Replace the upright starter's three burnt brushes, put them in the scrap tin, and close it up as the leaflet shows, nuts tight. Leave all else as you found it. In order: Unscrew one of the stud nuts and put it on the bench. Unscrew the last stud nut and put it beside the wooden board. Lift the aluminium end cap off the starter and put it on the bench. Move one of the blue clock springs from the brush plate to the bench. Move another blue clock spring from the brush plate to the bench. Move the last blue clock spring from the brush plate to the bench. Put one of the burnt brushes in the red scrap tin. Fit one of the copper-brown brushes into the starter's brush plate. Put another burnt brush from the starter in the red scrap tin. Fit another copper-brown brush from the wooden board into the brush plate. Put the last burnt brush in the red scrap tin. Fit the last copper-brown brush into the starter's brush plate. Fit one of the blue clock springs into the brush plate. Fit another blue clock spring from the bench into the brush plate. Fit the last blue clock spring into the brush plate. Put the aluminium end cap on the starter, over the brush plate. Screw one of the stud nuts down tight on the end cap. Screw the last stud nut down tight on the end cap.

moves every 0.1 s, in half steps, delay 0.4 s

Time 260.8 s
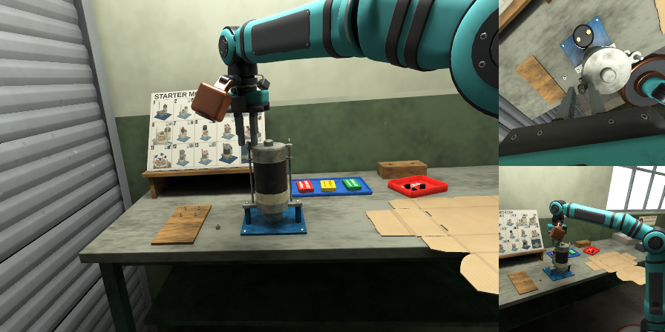C516 R497541431500600500596501472024

R499498498501634502500
R501498497501634502500
R502498499501632502500
R502498499501632502500
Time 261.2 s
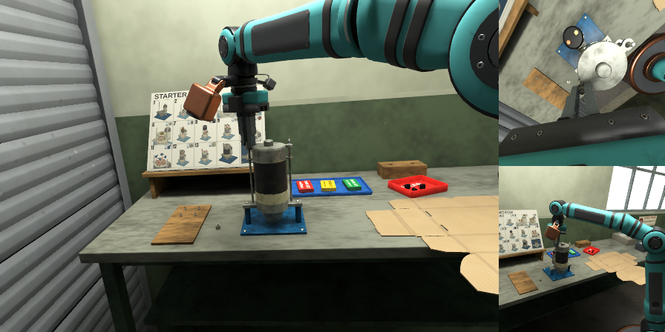C516 R498541431500600500564500423011

R501498497500632500500
R499498498500632500500
R499498498502630499500
R499498498502630499500
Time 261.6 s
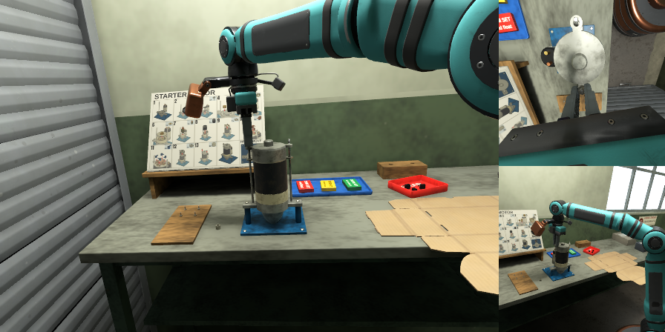C516 R497541431500600500497500400011

R501498497502632499500
R501498497500632500500
R501498497500632500500
R501498497500630500500
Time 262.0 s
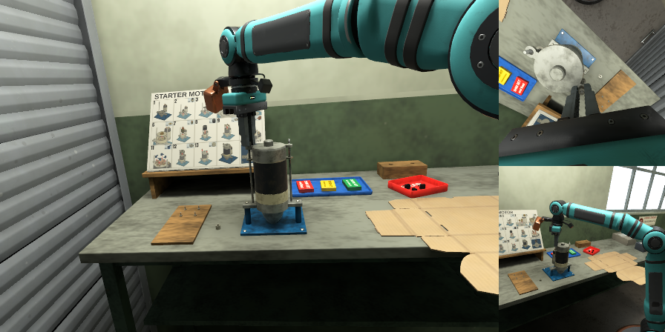C516 R497541431500600500425500434011

R499498498500632500500
R499498498500632500500
R499498498500632500500
R499498498500630500500
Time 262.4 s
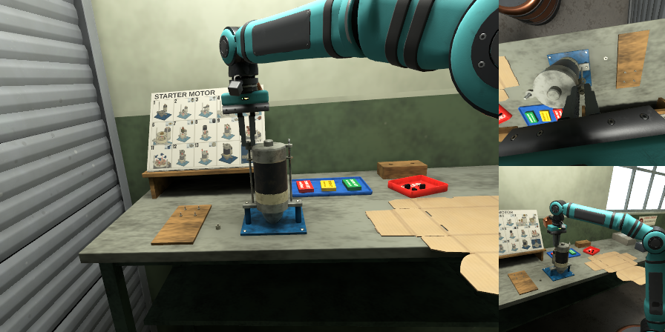C516 R498541431500600500402500519011

R499498498500630500500
R499498498500632500500
R499498498498632501500
R499498498498632501500
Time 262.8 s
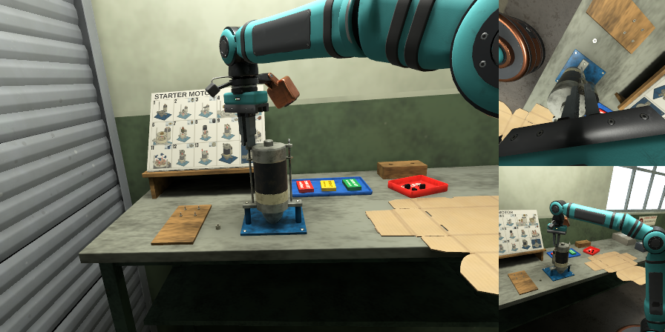C516 R498541431500600500447500585011

R499498498498632501500
R499498498500622500500
R499498498500582500500
hold
